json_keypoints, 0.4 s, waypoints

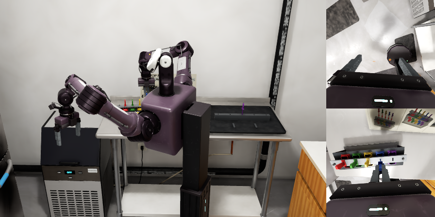R 455 -438 204, 0 -1 -100, -83 -56 0, 6. L 421 359 284, 1 6 -100, -7 -100 -6, 110. Base. Camera -591 1346 1067, 41 -81 -42, -89 -46 0
{"right": {"points": [455.1, -437.5, 324.2, 466.0, -431.1, 204.1, 444.1, -445.7, 204.2]}, "left": {"points": [419.7, 351.5, 403.9, 416.5, 293.8, 280.2, 425.9, 423.2, 287.9]}, "base": [0.0, 0.0, 0.000]}

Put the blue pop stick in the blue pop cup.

{"right": {"points": [455.0, -439.2, 284.9, 464.0, -435.2, 164.9, 447.1, -446.4, 164.9]}, "left": {"points": [420.1, 349.7, 403.1, 416.2, 291.7, 279.6, 426.3, 421.1, 287.0]}, "base": [0.0, 0.1, 0.000]}
